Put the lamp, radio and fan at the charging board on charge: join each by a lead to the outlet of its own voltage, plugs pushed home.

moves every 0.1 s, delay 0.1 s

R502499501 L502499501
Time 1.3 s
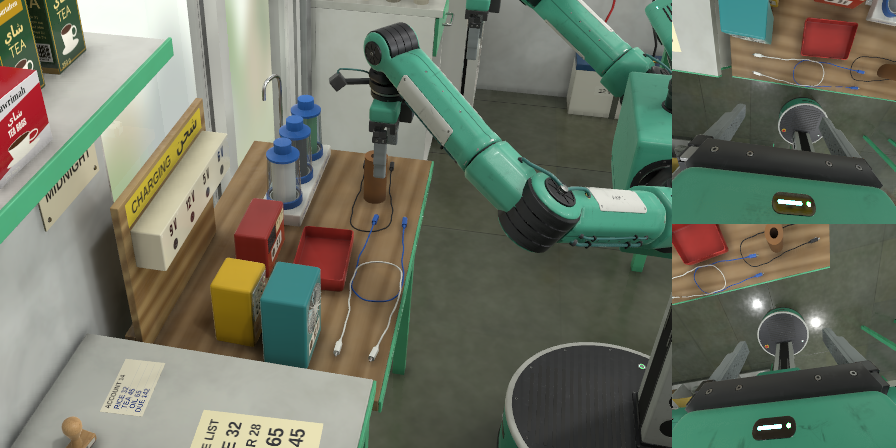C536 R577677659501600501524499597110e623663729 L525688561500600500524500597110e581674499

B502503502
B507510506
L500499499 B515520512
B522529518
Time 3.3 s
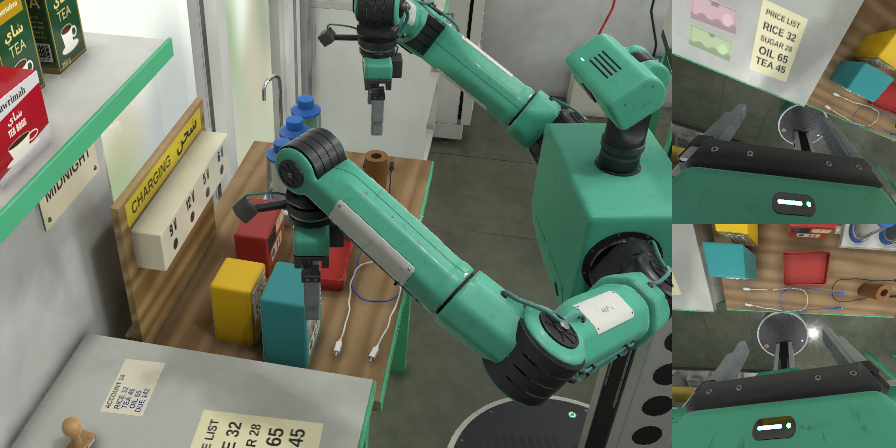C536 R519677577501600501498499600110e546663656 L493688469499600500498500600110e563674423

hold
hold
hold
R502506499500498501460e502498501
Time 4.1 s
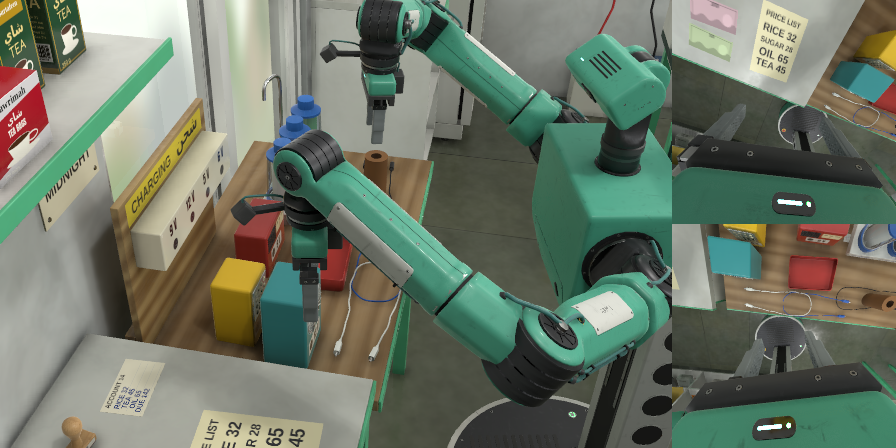C536 R519685573497600501489499599051e548661657 L493688468500600500498500600110e563674423

R503542482498485507500e495509501
R502544481498484507500e489517500
R502545481497483507500e486522499
R503544480496483507500e486522498
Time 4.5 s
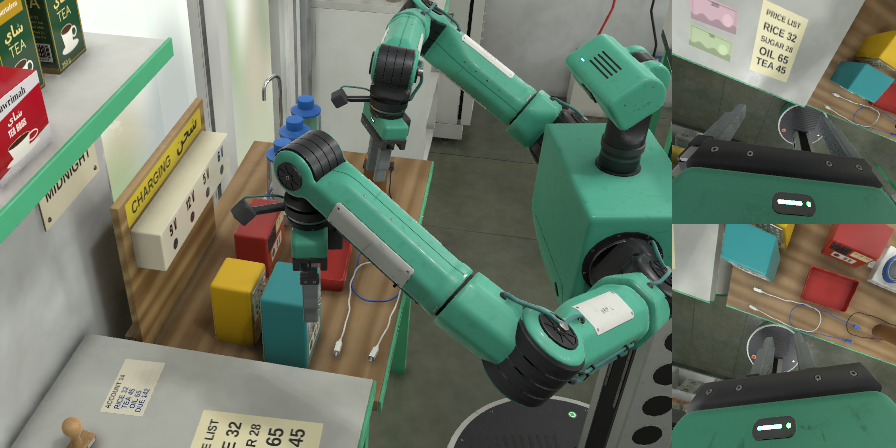C536 R520704565487599497466499594030e547663657 L493689468500600500498500600110e563675423

R504544480496484507500
R503544480496484507500
R503544480496484506500
R502544480495484506500
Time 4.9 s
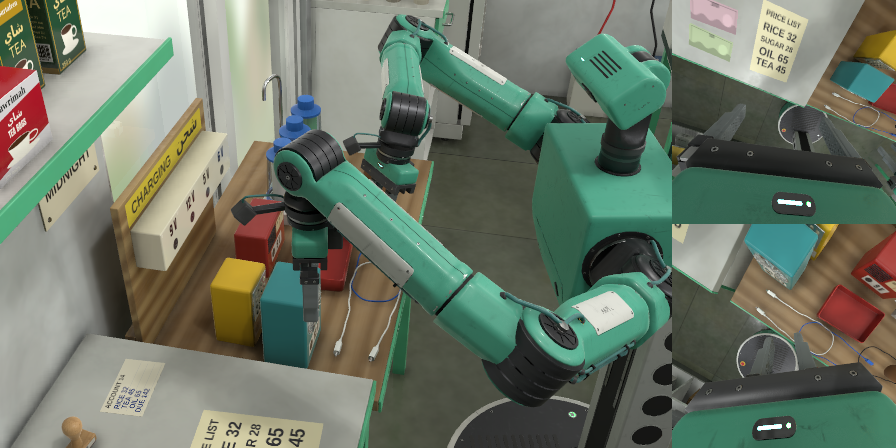C536 R521724556479597487444499583030e541672656 L493688468500600500498500600110e563674423

R502544480495484506500e488527496
R502544480494484506500e489528496
R503543480494484505500e489531497
R502542481494484504500e490533497
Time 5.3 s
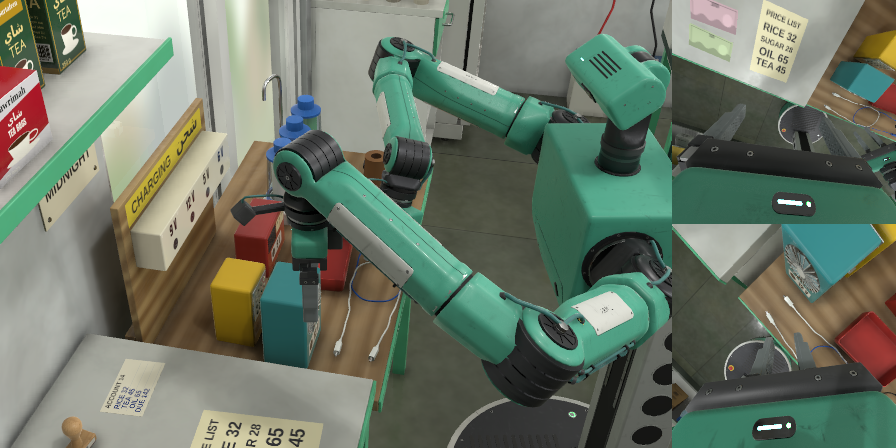C536 R521743547476594474426499567030e535684654 L493688468500600500498500600110e563674423

R502542480494484504500
R502540480493484504500
R501539481493484504500
R501537485494487503500
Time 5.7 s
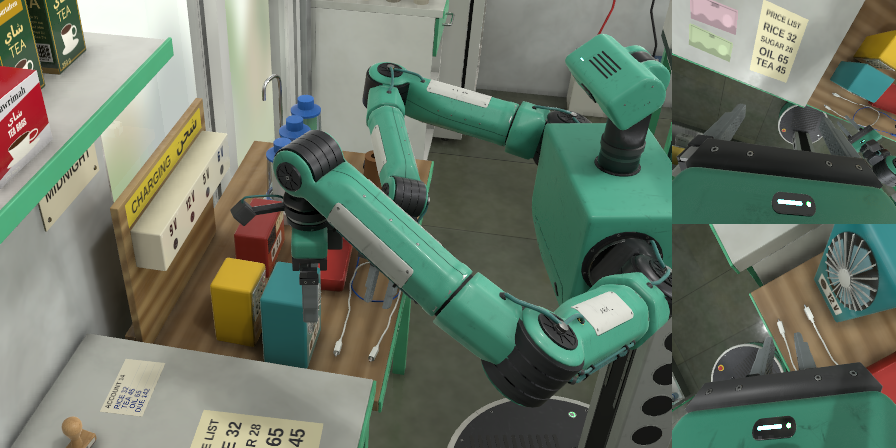C536 R522763537479589459410500545030e530702652 L493689468500600500498500600110e563674423

R501534490496492502500
R501526495497496501500
R500518499
R500509501
